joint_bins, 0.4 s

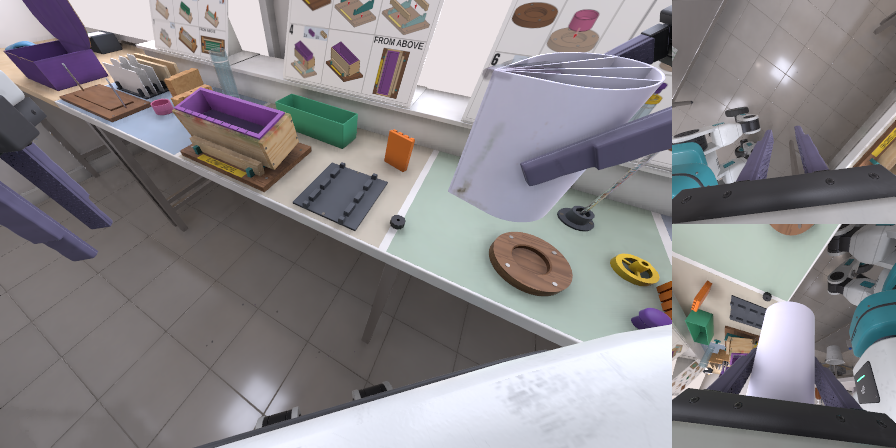R joints 151 98 -106 124 -45 85 157, 318 -256 248, 31 70 -64, -91 41 0, 90. L joints 123 55 -99 111 114 -100 -33, 391 249 143, 0 0 -100, 100 1 0, 40. Torso joints 234. Base. Head -13 50. Camera 145 -17 379, 63 -14 -77, -22 -97 0

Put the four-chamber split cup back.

128 128 128 128 128 128 128 160 128 128 128 128 128 128 128 80 128 128 128 88 128 128
